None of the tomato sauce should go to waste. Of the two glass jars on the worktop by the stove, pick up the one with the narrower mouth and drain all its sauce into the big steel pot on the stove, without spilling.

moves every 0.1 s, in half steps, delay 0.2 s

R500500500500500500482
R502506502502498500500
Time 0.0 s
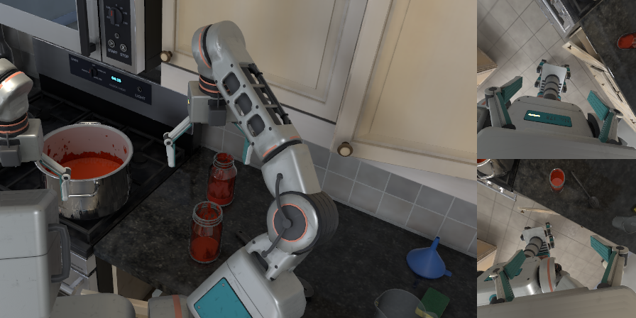C538 R501667462500600500598500518144e540645401 L409688446500600500598500518144e336651414

R503514507508494502500
R507532516517482506500
R513550527529470508500
R519570538539458510500
R521582549547448510500
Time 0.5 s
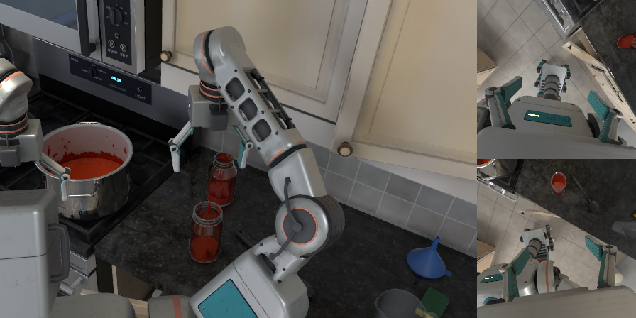C538 R501670463499600505597500523126e544647402 L408688446500600500598500518144e336651414

R521588555552442506500
R521588559555438503500e610644520
R522588562555436499500
R526586564554436495500
R528586565553436490500
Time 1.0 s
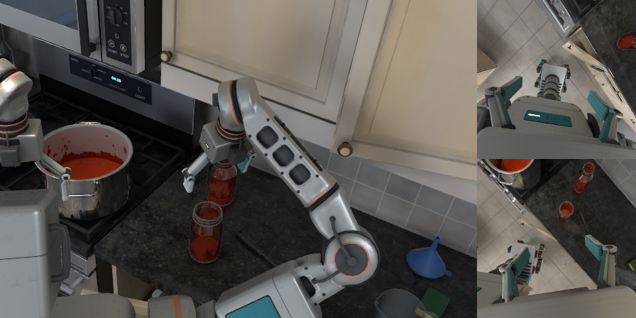C538 R506686473488593534583491556126e566669406 L409688446500600500598500518144e336651414

R527584567552436486500
R525582568553438482500
R527580571553438478500
R526580573554440476500
R528578573555442472500
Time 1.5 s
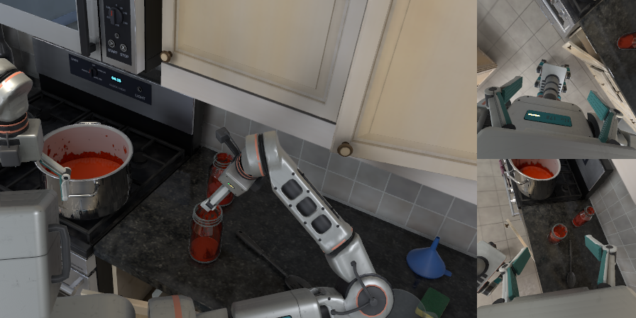C538 R511703486474578557551461577126e581700409 L409688446500600500598500518144e336651414

R527576577553444470500
R525576577553446468500e491646492
R525574580554448464500e487630485
R525572580557450462500e484616478
R526570583557452461500
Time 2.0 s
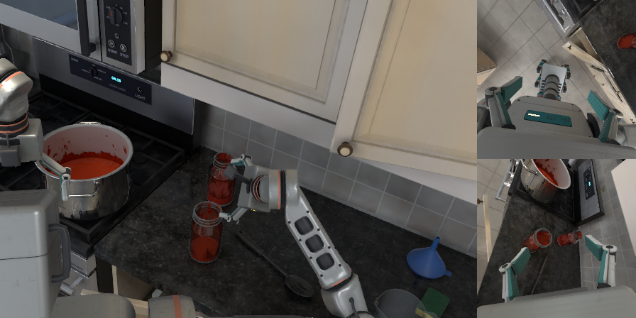C538 R516718501461561569510428569126e584733410 L409688446500600500598500518144e336651414

R526570585557454461500
R523566586559456459500
R521564588560458457500
R521562590560460455500
R518560593560464455500
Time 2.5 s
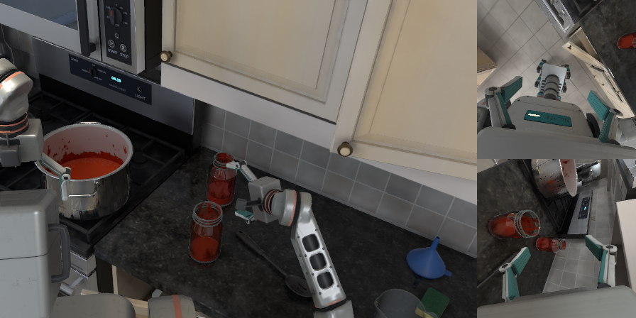C538 R521731518451544575470411533126e580752407 L409688446500600500598500518144e336651414

R515558595561466453500
R513556597562468453500
R511552596563472452500
R511550596563474452500e457546561
R507548597561476451500
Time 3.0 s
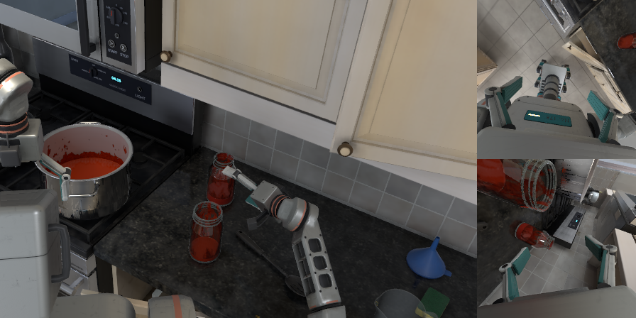C538 R524743536443530576441421486126e577759410 L409688446500600500598500518144e336651414

R503544596561478451500
R499542598559480451500
R497538597559482451500
R495534595557484452500
R494530591554486456500
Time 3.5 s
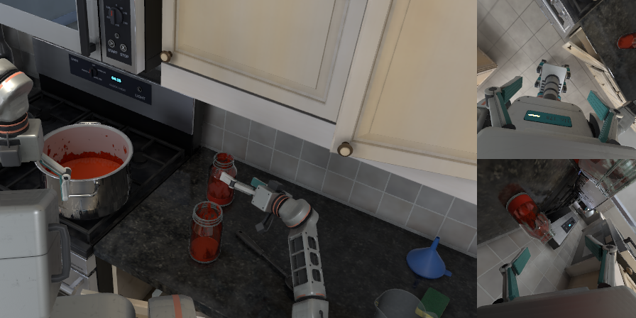C538 R525752555438517576425457449126e567768423 L409688446500600500598500518144e336651414

R493524576546490462500
R492516558534494472500
R495510536522498482500
hold
hold
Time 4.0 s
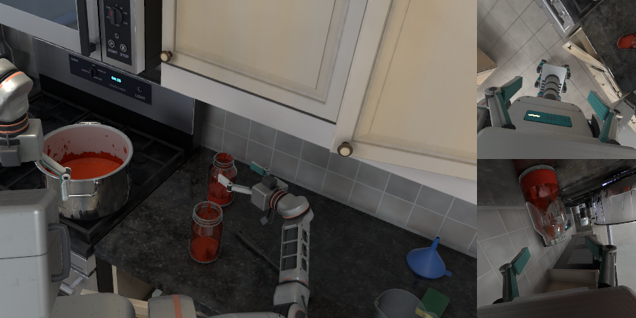C538 R524758570435509575424496435126e555770439 L409688446500600500598500518144e336651414

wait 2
R500500500
hold
R497504504
R490512508500498500500
R480528520
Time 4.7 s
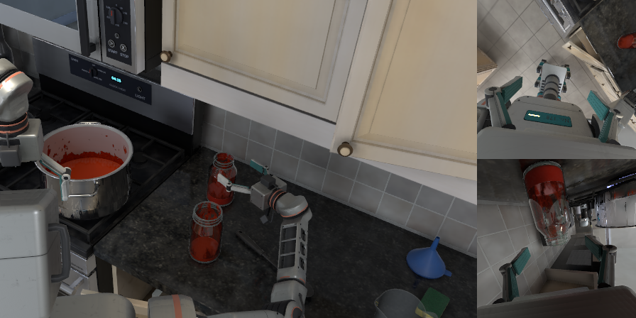C538 R524758572435509576424500435126e554770441 L409688446500600500598500518144e336651415

R467548534
R456564548
R450574555
R453570552
R461556541
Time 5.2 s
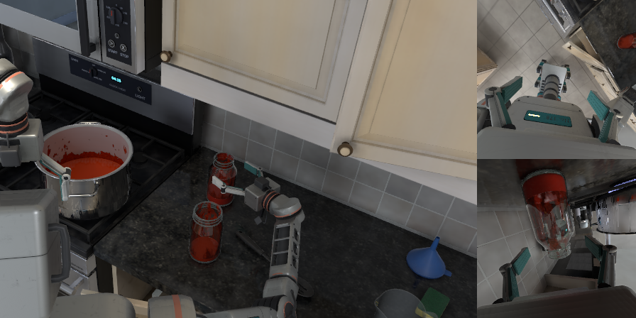C538 R519766577435509575425500434126e549771445 L409688446500600500598500518144e336651414

R474538527
R484522517
R494512509
R497506505
hold
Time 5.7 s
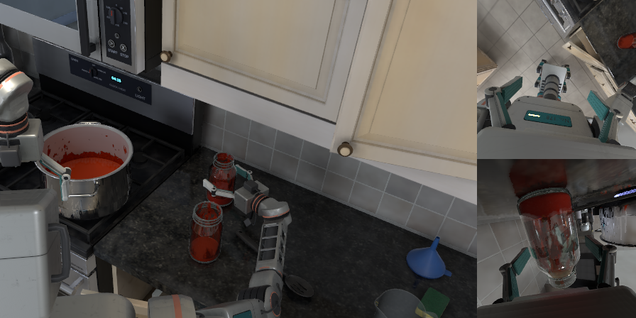C538 R513775584435508575425500434126e540772452 L409688446500600500598500518144e336651414

hold
hold
R500500500500500500460
R500500500500498500460
R500500500500498500460
R500500500500500500462
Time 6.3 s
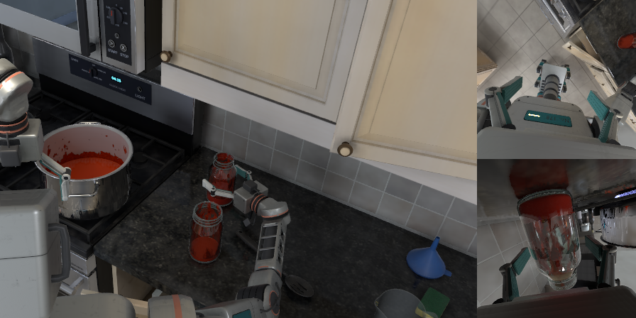C538 R512775585435509575424500435126e539771453 L409688446500600500598500518144e336651415

hold
hold
hold
hold
hold
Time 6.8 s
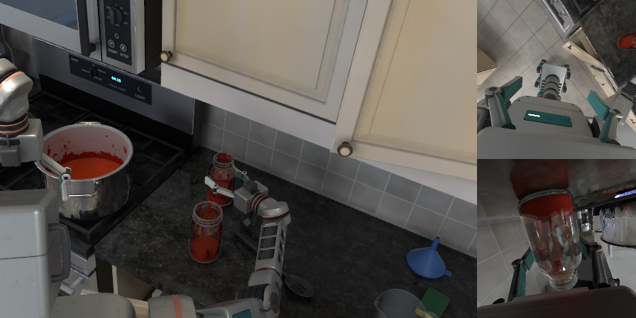C538 R512775585435509575425500434095e539771453 L409688446500600500598500518144e336651415

hold
R498494500
R496486497
R491460492
R484430487e519500487
R469398473e529500479
R451380461502498500500e534500474
R436374452e536496473
R423376446e533492478
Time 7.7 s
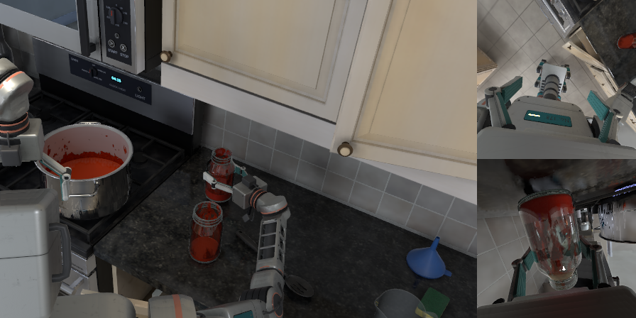C538 R510768583435509575424500434095e542772451 L409688446500600500598500518144e336651414

R415380444
R410384443502496502500
R403390446
R399392447
R392398450502496500500
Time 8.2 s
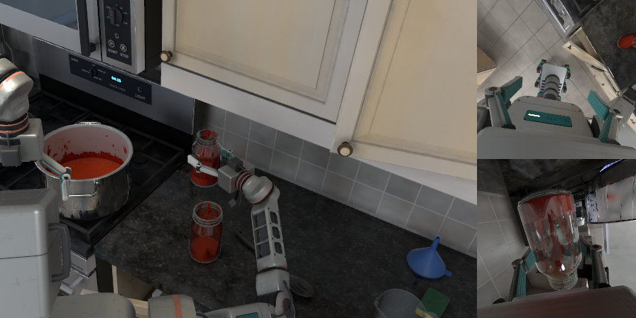C538 R496745573434509575425500434095e548770446 L409688446500600500598500518144e336651415

R388400451502496500500
R382408456500494500500e472478539
R378414459
R372422466
R367430471502496500500
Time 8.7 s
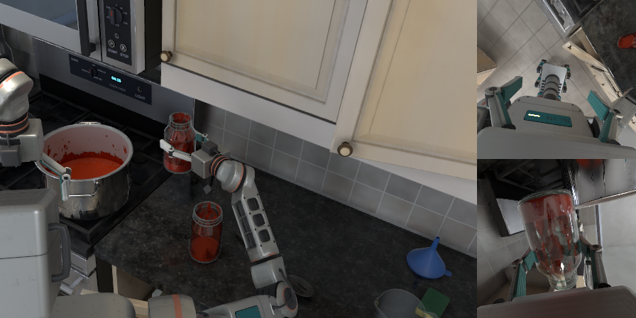C538 R475725564433509573426500432095e548764451 L409688446500600500598500518144e336651415

R366440479507494495500
R371454490515494489500
R391468504522494480500
R416482514530494473500
R443488521533494470500
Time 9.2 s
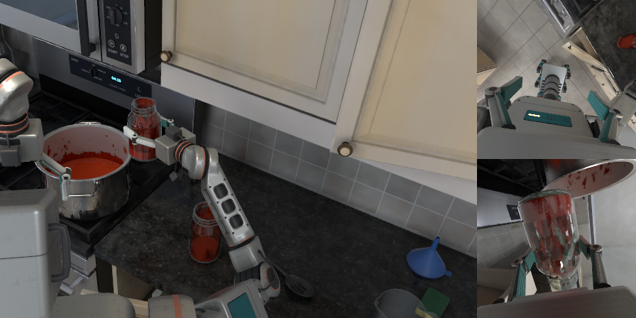C538 R449713559431509572428504430095e536760461 L409688446500600500598500518144e336651414

R463496523530494471500
R478496520525494477500
R487498514518496483500
R494496507512498490500
hold
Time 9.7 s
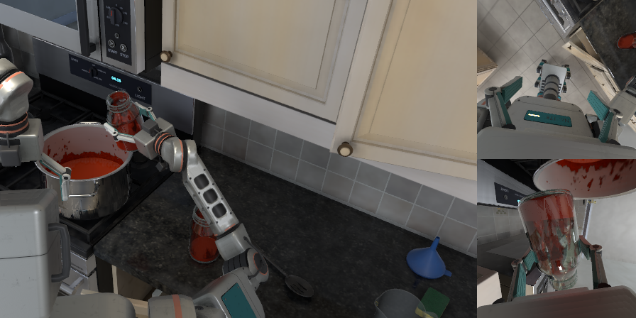C538 R437711563429508570434529431095e530755467 L409688446500600500598500518144e336651414

hold
hold
hold
hold
hold
R500496498
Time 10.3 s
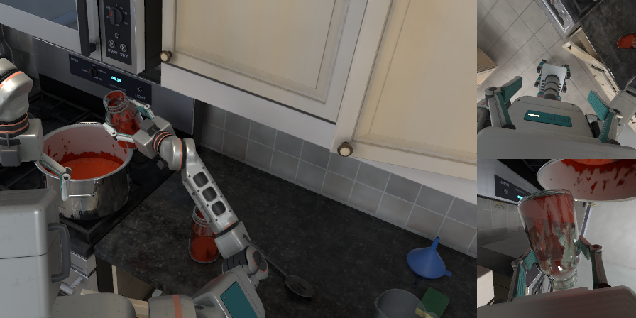C538 R436710564429507570436535432095e529754467 L409688446500600500598500518144e336651414

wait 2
R498496500503500496500
R495496503506500493500
R492496509513498488500
R491498513518498483500
R488498518525496477500
R485500523530496471500
R482498527537496469500
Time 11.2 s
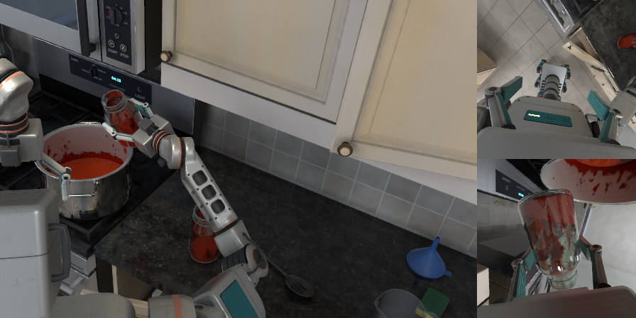C538 R435710565429507570439542433095e529753468 L409688446500600500598500518144e336651414

R480500529537496467500
R482500527540496465500
R482498527540496465500
R485500525540496463500
R485500523540496465500
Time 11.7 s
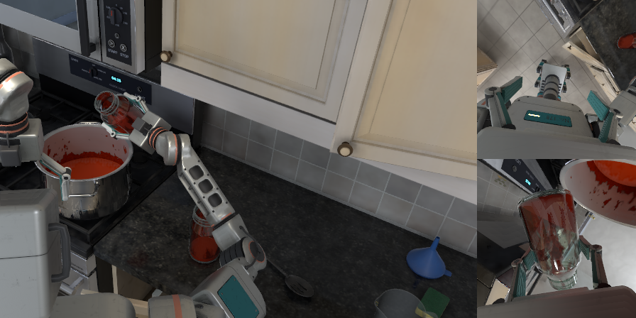C538 R432711570428506570452568445095e527749470 L409688446500600500598500518144e336651414

R485502523540496465500
R485502522540496465500
R488504520540498463500
R489502516540498463500
R487504514540498465500
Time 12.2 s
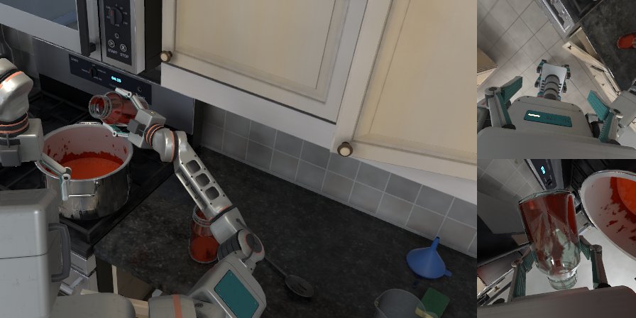C538 R429711575428504569472589465095e526745472 L409688446500600500598500518144e336651414

R487504512540498465500
R488504510540498465500
R489506506540498465500
R489506504540498465500
R489506502540500465500
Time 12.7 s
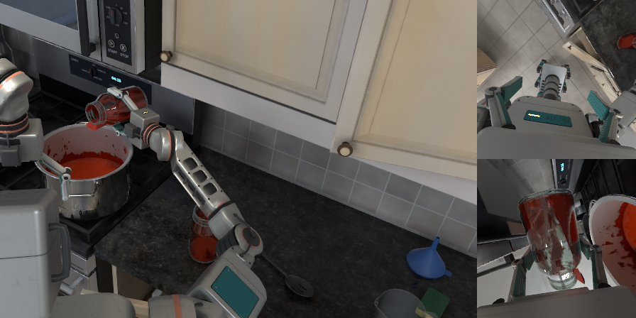C538 R426713578428503569495599490095e524741473 L409688446500600500598500518144e336651414

R490506498540500463500
R489508496540500463500
R489508492540498465500
R490510490540498465500
R492508488538498465500
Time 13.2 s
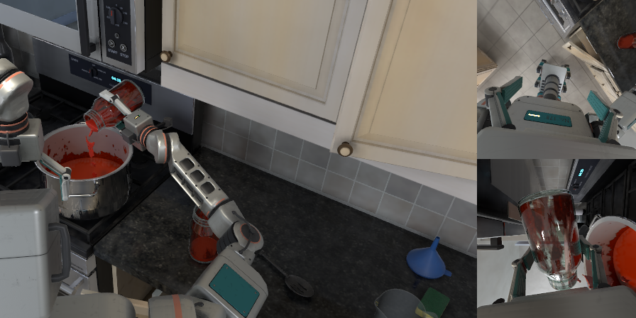C538 R424715579428502569519597517095e525739473 L409688446500600500598500518144e336651414

R491510486538500465500
R489508484538500465500
R488510479540500465500
R490510478540500465500
R490510478537500467500
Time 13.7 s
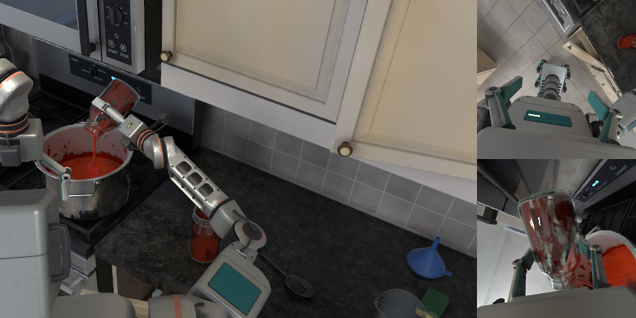C538 R422717576428501569540582541095e526738473 L409688446500600500598500518144e336651414

R492506478533500470500
R492504480528500475500
R493502484522500480500
R494502489515500487500
hold
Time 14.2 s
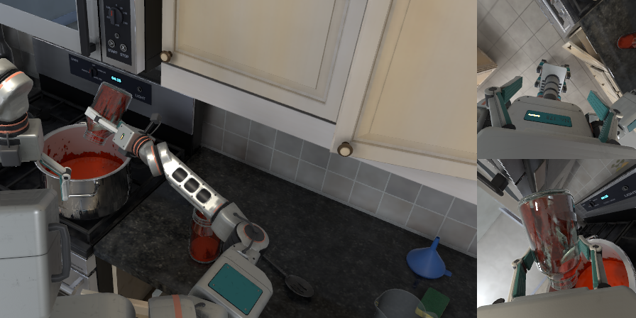C538 R420719572428500569556559558095e528739472 L409688446500600500598500518144e336651414

hold
hold
hold
hold
R500496498502500498500
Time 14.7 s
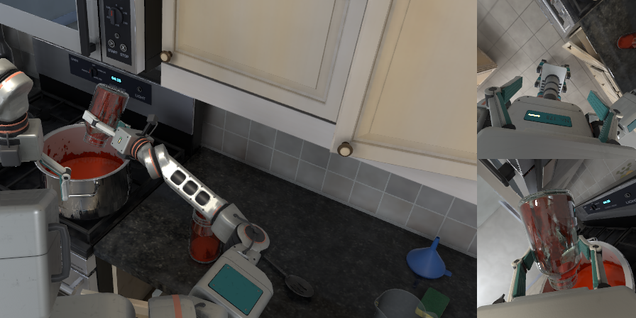C538 R419719571428500569559552562095e529739472 L409688446500600500598500518144e336651414

hold
R500498498505500497500
R499498496505500497500
R499500496505500495500
R497498493507500495500
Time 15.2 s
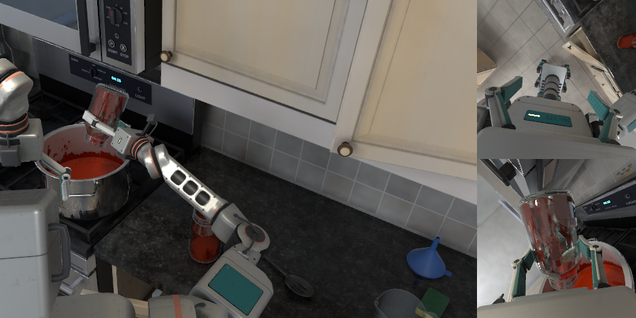C538 R419719571428499569560551562095e529739472 L409688446500600500598500518144e336651414

R497498493507500493500
R497498493507500493500
R497498493507500493500
R497500493507500493500
R499500494507500493500
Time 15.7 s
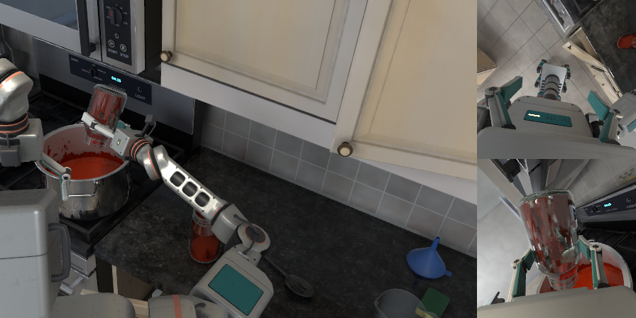C538 R419719570428499569561546564095e529739472 L409688446500600500598500518144e336651414

R499500494507500493500
R499498494507500493500
R497498493507500493500
R497498493507500493500
R497498493507500493500
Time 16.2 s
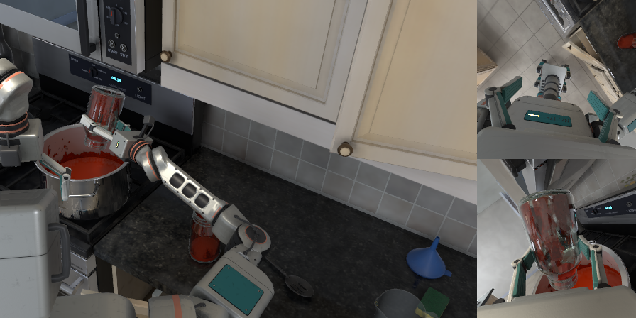C538 R419720569428499569563540566095e530739471 L409688446500600500598500518144e336651414

R497498493510500492500
R497498493510500492500
R497498493507500493500
R497498493507500493500
R499498494507500493500
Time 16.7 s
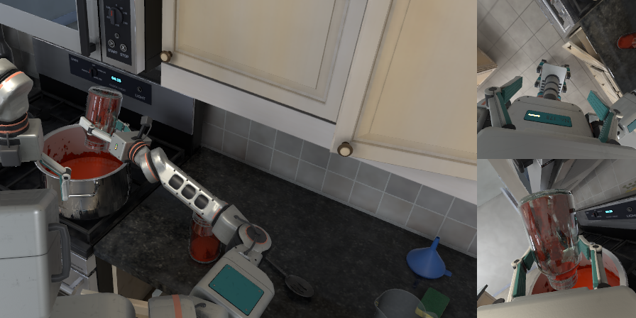C538 R418720568428499569565533568095e530739471 L409688446500600500598500518144e336651414

R497498493507500493500
R497498493507500493500
R498496491507500493500
R498496491507500493500
R498496491507500493500
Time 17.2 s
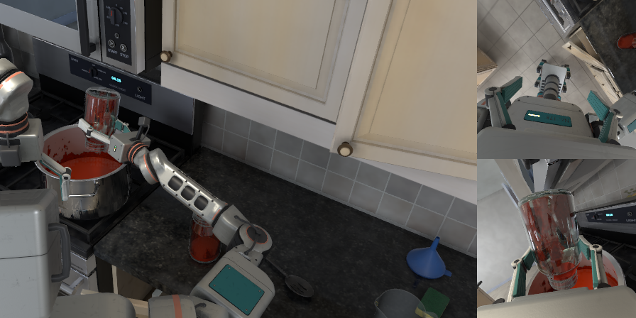C538 R418720567428499569567527570095e530739471 L409688446500600500598500518144e336651414

R497498493507500493500
R497498493507500493500
R497498493507500493500
R497498493507500493500
R497496493508500491500
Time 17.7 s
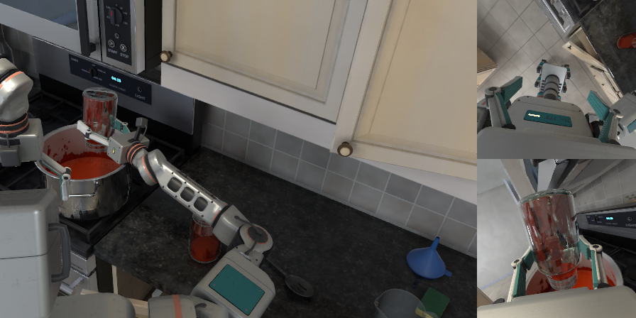C538 R417720565428499569568520571095e531739471 L409688446500600500598500518144e336651414

R497496493508500491500
R497496493507500493500
R497496493507500493500
R497498493507500495500
R499498496507500495500
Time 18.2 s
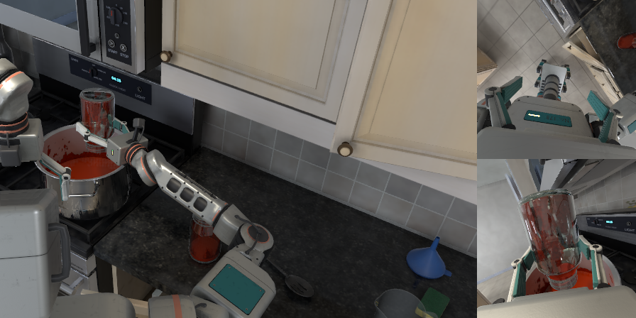C538 R417719564428499569569513572095e531738471 L409688446500600500598500518144e336651414

R499498496
R498496498503500496500
hold
hold
hold
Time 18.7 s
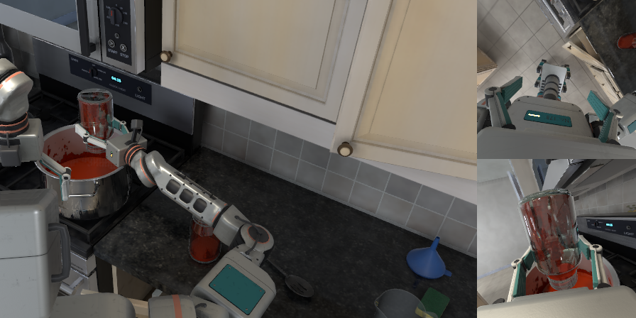C538 R416719563428499569569508572095e531738471 L409688446500600500598500518144e336651414

hold
hold
hold
R500498498
hold
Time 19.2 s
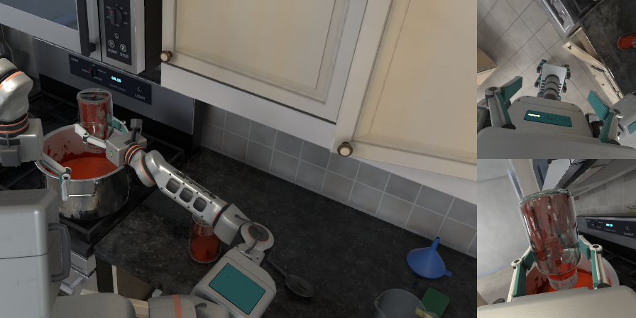C538 R416719563428499569569507572095e531738471 L409688446500600500598500518144e336651414

hold
hold
hold
hold
hold
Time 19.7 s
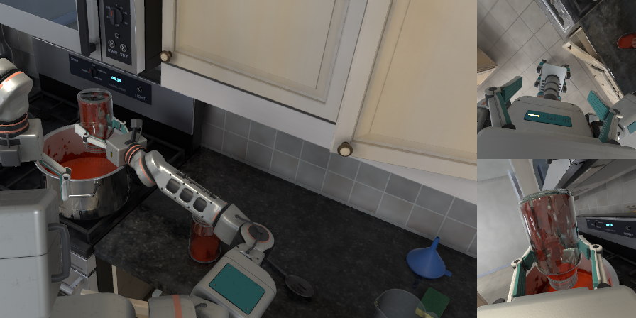C538 R416719563428499569569507572095e531738471 L409688446500600500598500518144e336651414

hold
hold
hold
hold
hold
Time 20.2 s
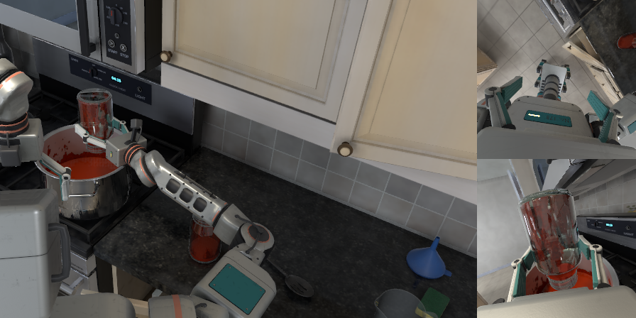C538 R416719563428499569569507572095e531738471 L409688446500600500598500518144e336651414

hold
hold
hold
hold
hold
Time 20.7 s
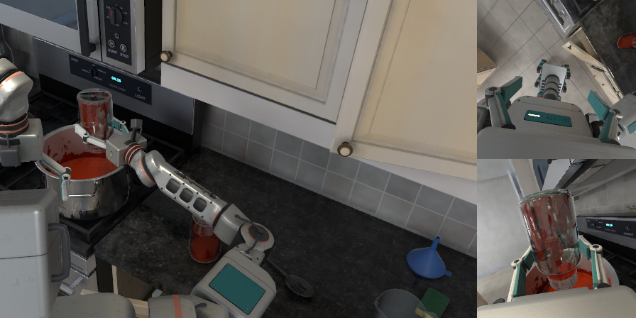C538 R416719563428499569569507572095e531738471 L409688446500600500598500518144e336651414

hold
hold
hold
hold
hold
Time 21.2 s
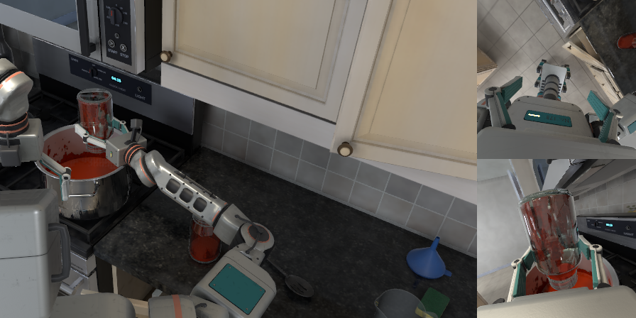C538 R416719563428499569569507572095e531738471 L409688446500600500598500518144e336651414

hold
hold
hold
hold
hold
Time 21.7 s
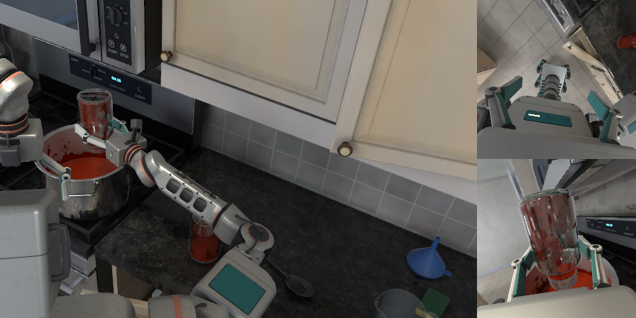C538 R416719563428499569569507572095e531738471 L409688446500600500598500518144e336651414

hold
hold
hold
hold
hold
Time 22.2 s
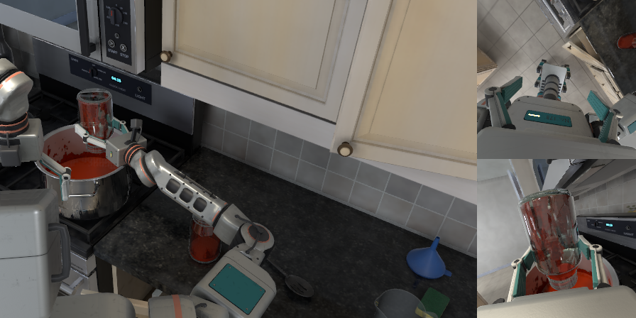C538 R416719563428499569569507572095e531738471 L409688446500600500598500518144e336651414

hold
hold
hold
hold
hold
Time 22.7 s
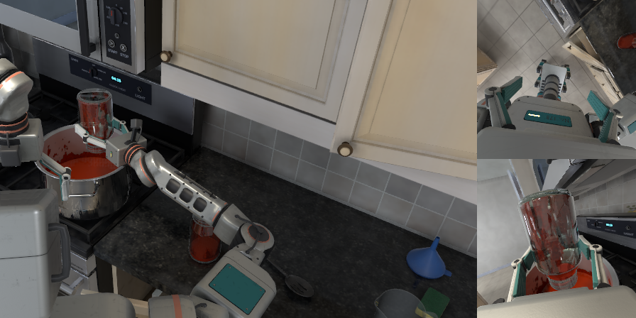C538 R416719563428499569569507572095e531738471 L409688446500600500598500518144e336651414

hold
hold
hold
hold
hold
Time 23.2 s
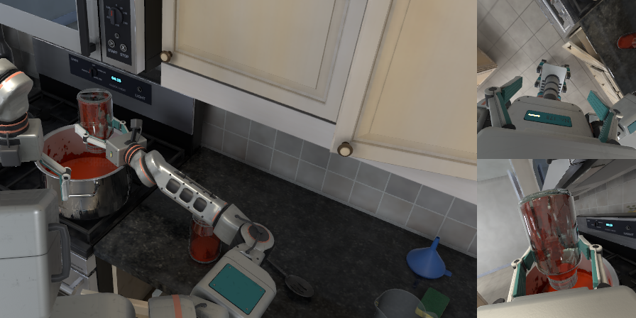C538 R416719563428499569569507572095e531738471 L409688446500600500598500518144e336651414

hold
hold
hold
hold
hold
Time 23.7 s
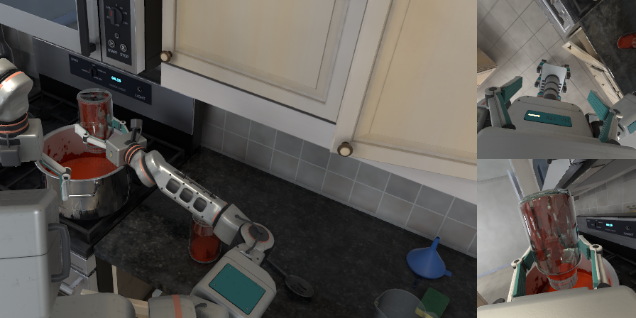C538 R416719563428499569569507572095e531738471 L409688446500600500598500518144e336651414

hold
hold
hold
hold
hold
